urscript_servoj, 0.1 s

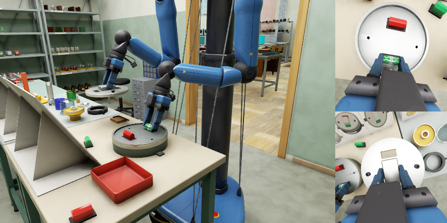R joints 6 -16 137 -2 -96 4, 401 -257 187, 42 -8 -91, -19 -98 0, 44. L joints -39 -10 110 -14 -79 36, 401 28 65, 42 -3 -91, -5 -100 0, 43. Torso joints 731. Base. Camera 961 671 399, -68 -66 -31, -69 72 -2
servoj([0.1027, -0.2710, 2.3914, -0.0367, -1.6825, 0.0761]) # right
rq_move(136) # right
servoj([-0.6739, -0.1827, 1.9213, -0.2490, -1.3799, 0.6248]) # left
rq_move(137) # left
set_torso([0.731])
set_base([0.000, 0.000, 0.0000])

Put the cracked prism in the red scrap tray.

servoj([0.1004, -0.2734, 2.4013, -0.0384, -1.6860, 0.0776]) # right
rq_move(160) # right
servoj([-0.6730, -0.1859, 1.9220, -0.2487, -1.3758, 0.6248]) # left
rq_move(163) # left
set_base([0.000, 0.000, -0.0001])
